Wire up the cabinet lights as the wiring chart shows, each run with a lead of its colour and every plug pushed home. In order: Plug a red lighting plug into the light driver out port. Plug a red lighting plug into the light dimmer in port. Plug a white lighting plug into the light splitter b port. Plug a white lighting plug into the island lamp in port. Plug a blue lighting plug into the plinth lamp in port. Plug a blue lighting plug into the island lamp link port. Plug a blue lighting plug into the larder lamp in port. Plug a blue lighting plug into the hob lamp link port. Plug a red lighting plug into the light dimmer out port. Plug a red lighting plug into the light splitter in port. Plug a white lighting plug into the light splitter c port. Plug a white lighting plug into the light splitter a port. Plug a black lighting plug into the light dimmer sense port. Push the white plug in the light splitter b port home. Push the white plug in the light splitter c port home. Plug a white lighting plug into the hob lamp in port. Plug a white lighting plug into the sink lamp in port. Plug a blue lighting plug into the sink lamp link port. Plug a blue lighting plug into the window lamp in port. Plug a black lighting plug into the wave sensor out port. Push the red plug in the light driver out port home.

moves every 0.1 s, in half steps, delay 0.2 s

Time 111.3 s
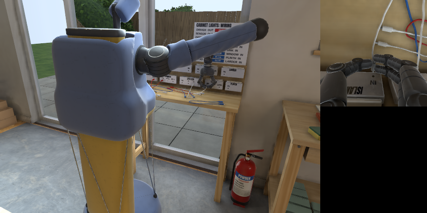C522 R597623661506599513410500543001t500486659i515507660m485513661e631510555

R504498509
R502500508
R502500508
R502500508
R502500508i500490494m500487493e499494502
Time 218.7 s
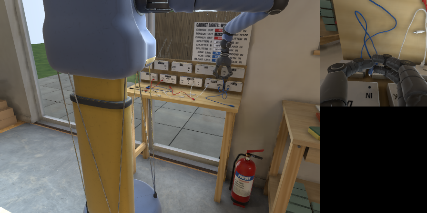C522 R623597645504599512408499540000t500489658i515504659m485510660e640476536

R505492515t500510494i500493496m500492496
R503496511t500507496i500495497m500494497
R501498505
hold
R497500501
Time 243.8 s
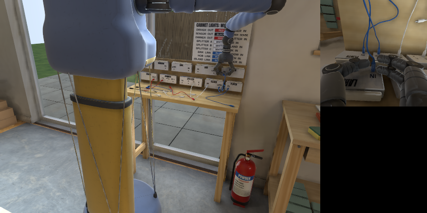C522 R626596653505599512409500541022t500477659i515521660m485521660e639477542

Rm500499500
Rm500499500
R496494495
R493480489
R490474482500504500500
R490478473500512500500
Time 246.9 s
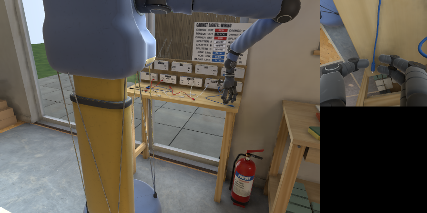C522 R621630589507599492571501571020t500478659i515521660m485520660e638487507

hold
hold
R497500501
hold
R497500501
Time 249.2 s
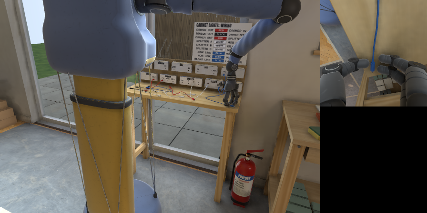C522 R624634587508599493571500570020t500478659i515521660m485520660e637487506

R500506496
R498500499
R497498501
hold
hold
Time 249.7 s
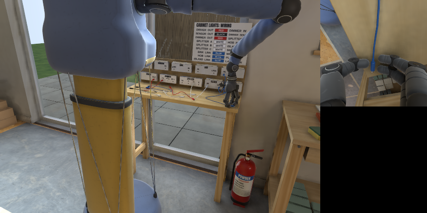C522 R625634586508599493571500570020t500478659i515520660m485520660e637487506

hold
Ri500501501
Rt500504500i500496501m500496500
R496500500t500505500i500495500m500495500
Rt500505500i500495500m500495500
Rt500504500i500495500m500495500
Rt500503500i500495500m500495500
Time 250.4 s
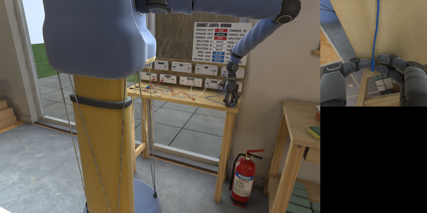C522 R624634587508599493571500570011t500483659i515516660m485516660e637487506

Rt500503500i500495500m500495500
Rt500504500i500495500m500495500
Rt500499500i500495500m500500499
R498502499i500495500m500501500
Ri500494499
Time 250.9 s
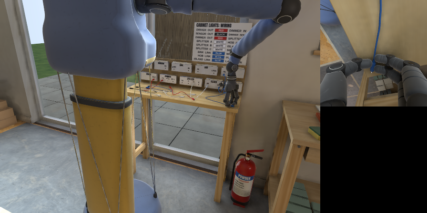C522 R624634587508599493571500570004t500485659i515510661m485512660e637487506

Ri500494500
Rt500503498i500499499m500499499
Rt500505498i500499499m500497499
hold
hold
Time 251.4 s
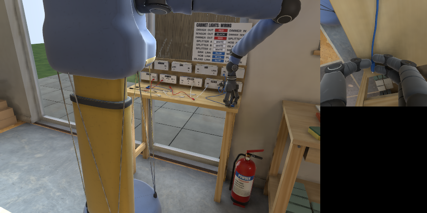C522 R624634587508599493571500570003t500484659i515507660m485513660e637487506

R498502499i500498499
hold
hold
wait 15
R498496499
R497488498
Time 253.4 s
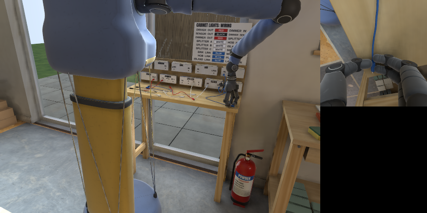C522 R624634587508599493571500570002t500485658i515507660m485513660e637487506

R496474500
R492462502500498500500t500504498i500497498m500496498
R482454508500486500500t500505498
R470448512500474500500i500496498m500495498
R455440522500462500500t500506497
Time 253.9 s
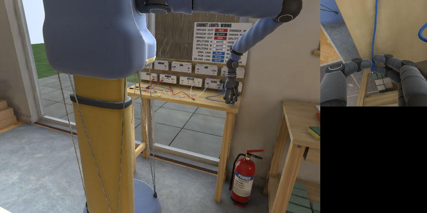C522 R623626587508599493568500573002t500485659i515507660m485512660e637485503

R443434529498452499500i500495497m500494497
R438432535498444499500t500507497
R435430543498442499500t500507496i500494497m500493497
R434434549498442499500e508488549
R436440557500440500500t500508495i500493496m500492496e508484558
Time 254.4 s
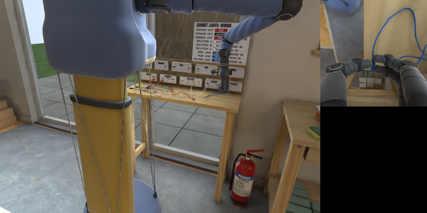C522 R607607597511599498525499597002t500486659i515507660m485512661e638483507

R440448567500442500500t500509495e507490567
R446454572498442499500e507496574
R457462581498440499500e505496577
R471474585500440500500t500510494i500492495m500491495e500490574
R488488591500440500500e502474571
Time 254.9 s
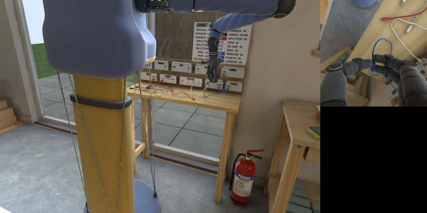C522 R595595614512599503476500597001t500486659i515507660m485512661e640481525

R506498592500440500500e501476561
R522508592502442501500t500511493i500490494m500490494e496494546
R534514592502442501500e497500540
R537516582503448499500t500512493m500489494e494502538
R534512573503456499500e498500531
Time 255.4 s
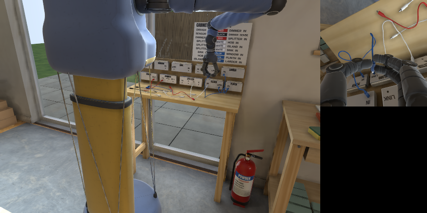C522 R598595639508599508428500570001t500486659i515507660m485512661e639478543

R526506559503468499500t500513492i500489494m500488494
R520500544503476499500
R512494530503484499500
R506498517501490498500t500511493i500491494m500490494
R503500511
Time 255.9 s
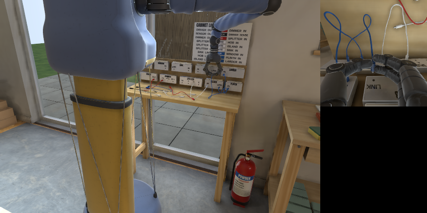C522 R605596654505599511411500546001t500486659i515507661m485512661e638477550

R500500507501498498500
R501500503
hold
R498500499
R498500499500498500500
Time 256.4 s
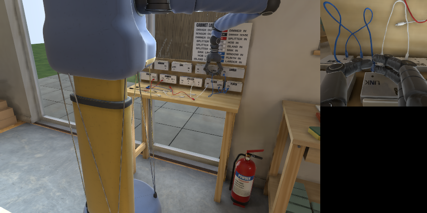C522 R606596656506599511410500544001t500486659i515507661m485512661e638477552

hold
hold
hold
hold
hold
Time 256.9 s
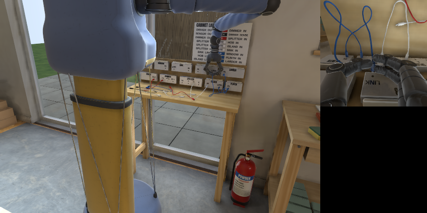C522 R606596656506599511410500543001t500486659i515507661m485512661e638477552

R497500498
hold
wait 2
R497498501t500513493i500490494m500489494
R500496504499498502500t500513492m500488494
R500494507
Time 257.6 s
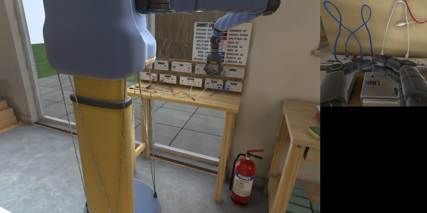C522 R606596656506599511410500543001t500486659i515507661m485512661e638477552

R501496510499498502500
R501498510
R500500507
R501500505
R501500505
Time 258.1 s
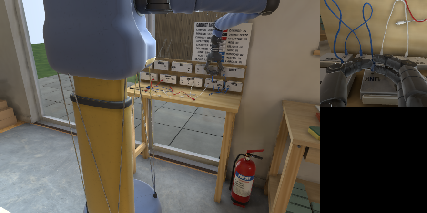C522 R607595659504599511409499542001t500486659i515507661m485512661e638477553

R500498507
R501500510t500514491i500489493m500487493
R503500511t500516490i500487492m500486492
R502498513t500517489i500486491m500484491
R504498514t500518488
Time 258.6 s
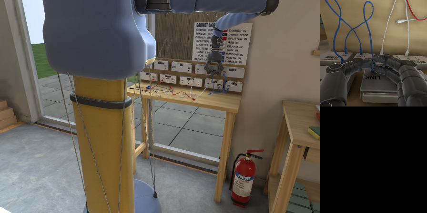C522 R608595660504599510409499542000t500486659i515506661m485512661e637477555

R504500514
R503500511i500486491
R505498515
R498500499
hold
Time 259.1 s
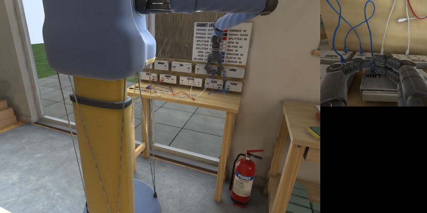C522 R608595661504599510409500542000t500486659i515506660m485512661e637478556

hold
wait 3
R497500498
hold
hold
hold
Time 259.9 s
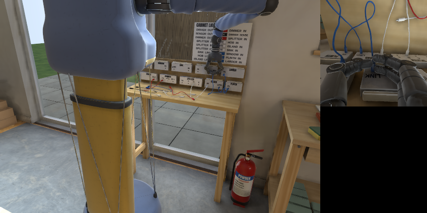C522 R608595661504599511409499542000t500486659i515506660m485512661e637478555

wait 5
Rt500512492i500493494m500490493
R497498498t500500498i500505498m500500497
Rt500492500i500512499m500508498
Rt500491501i500513500m500509499
Rt500491500i500512501m500509500
R497500501t500497500i500506501m500504501
Ri500502500
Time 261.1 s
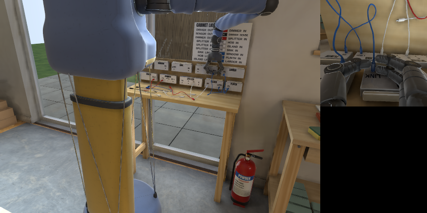C522 R608595661504599511409499542019t500478659i515519660m485520660e637478555

Rt500501500m500499500
Rm500499500
R496496495
R493486491
R490476489
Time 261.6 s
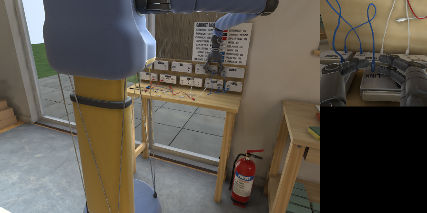C522 R608595661504599511409499542020t500478659i515521660m485521660e637478555

R474478494500496500500
R458490501500492500500
R443508510498488499500
R429524518498486499500
R416534525500482500500e485514561
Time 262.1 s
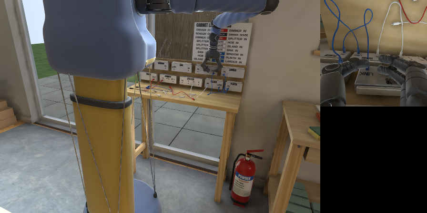C522 R598593662504599511407500536020t500478659i515521660m485520660e637477557

R407538529500480500500e481510572
R401540530500478500500
R401540530500478500500
R401540530500478500500
R399542529500478500500e469524577
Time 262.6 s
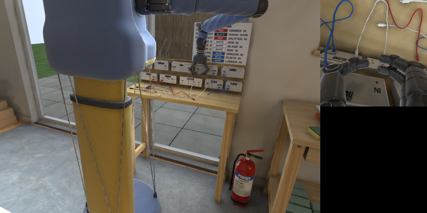C522 R576602669503599511402500520020t500478659i515521660m485520660e631481576

R398542531502480501500e463524578
R400542532502480501500e459528578
R402542528500478500500e459532573
R401540530499478502500e454532575
R401542530499480502500e453530572
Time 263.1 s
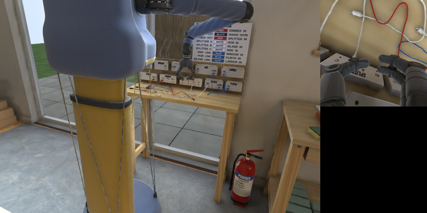C522 R550613677501599511400501500020t500478659i515521660m485520660e621489598

R408542530502480501500e451528567
R427540525503480499500
R446540521500482500500
R469538514500486500500
R488532509502488501500
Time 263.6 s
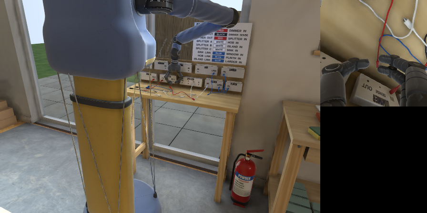C522 R529624685498600510402500482020t500478659i515521660m485520660e608496616

R495522504502492501500
R496512502502496501500
R497506501
hold
hold
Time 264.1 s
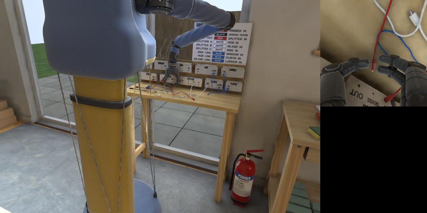C522 R527630687497599510403500475020t500478659i515521660m485520660e606500617

hold
R497502498
R497506498
R497508501499502497500
R495508504
R494508506500500500500
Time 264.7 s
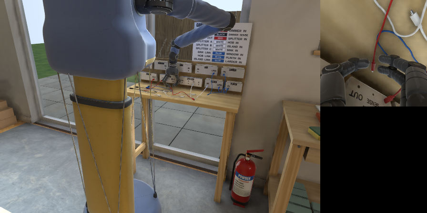C522 R527631687498599510403500476020t500478659i515521660m485520660e606500617

R497510505
R497508505
R495508504
R495506504
R495506504
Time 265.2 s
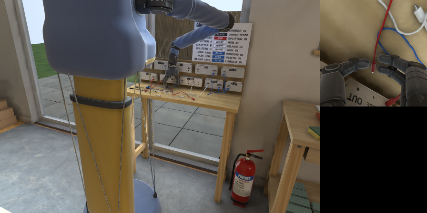C522 R527633688498599510403500476020t500478659i515521660m485520660e605502618

R495506504
R496506502
R496506502
R496506502
R498500499
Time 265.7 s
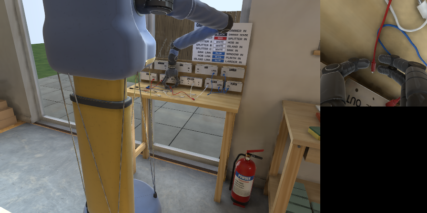C522 R526634689498599510403500476020t500478659i515520659m485520660e604503619

hold
hold
hold
Ri500500501
hold
